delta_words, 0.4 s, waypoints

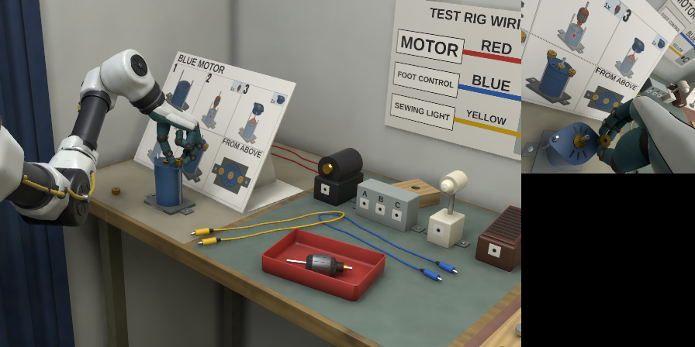R -163 497 1306, -1 100 0, 92 1 38, 12, tips 14 33 124, 24 59 125, 7 60 126, -10 43 56, -22 42 51. Base. Camera 1477, 1 38 93, 100 -2 0

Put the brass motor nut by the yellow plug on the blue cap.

R away 1 cw 39 close 12t503515496i499494498m499492497r500499500l501499501 B500500500
